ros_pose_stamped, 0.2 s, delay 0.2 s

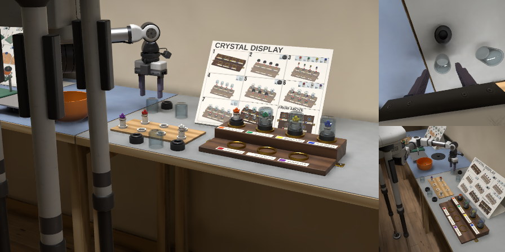R 728 -97 870, 1 0 -100, -26 -97 0, 64. Base. Camera -1150 -721 1355, 93 24 -29, 25 -97 0
pose: {position: {x: 0.7277, y: -0.0966, z: 0.8698}, orientation: {x: 0.991, y: -0.131, z: 0.003, w: 0.002}}
gripper: {position: 0.0642}
base: {forward: 0.0000, left: 0.0000, turn_left: 0.000}

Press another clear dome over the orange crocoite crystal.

pose: {position: {x: 0.7277, y: -0.0981, z: 0.8379}, orientation: {x: 0.991, y: -0.131, z: 0.003, w: 0.002}}
base: {forward: 0.0000, left: -0.0001, turn_left: 0.000}
